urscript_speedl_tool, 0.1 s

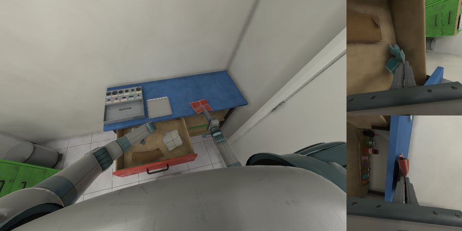R 246 787 528, -21 14 97, -3 -99 13, 4. L -337 897 344, -72 69 -3, -68 -72 -15, 4. Base. Head -12 58. Camera 1607, 0 85 53, 100 0 0

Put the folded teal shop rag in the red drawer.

speedl(in_tool([-0.004, -0.002, 0.001, 0.00, 0.00, 0.00]), a=5) # right
rq_move(251) # right
speedl(in_tool([-0.005, -0.060, -0.011, 0.24, 0.02, -0.01]), a=5) # left
rq_move(251) # left
set_base([0.000, 0.000, 0.00])
set_head([0.00, 0.00])
